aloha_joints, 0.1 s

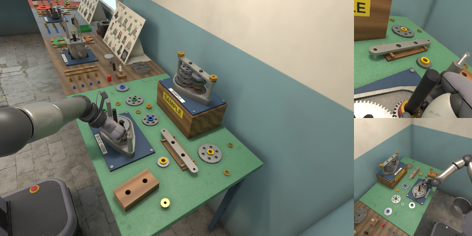R joints 124 51 38 122 51 69 -25, 508 -201 53, 37 25 -89, 43 -90 -7, 11, tips 14 22 91, 15 54 92, 5 37 56, -9 35 50. Torso joints 659. Base. Camera 343 -725 636, 46 59 -67, 83 -54 10
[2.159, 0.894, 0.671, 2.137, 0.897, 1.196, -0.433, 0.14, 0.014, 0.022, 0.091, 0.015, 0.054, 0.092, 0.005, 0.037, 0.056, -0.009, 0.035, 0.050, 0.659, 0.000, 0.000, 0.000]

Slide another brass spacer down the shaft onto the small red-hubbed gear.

[2.158, 0.894, 0.670, 2.136, 0.894, 1.195, -0.432, 0.00, 0.014, 0.025, 0.089, 0.016, 0.050, 0.090, 0.005, 0.037, 0.057, -0.009, 0.035, 0.050, 0.659, 0.000, 0.000, 0.000]
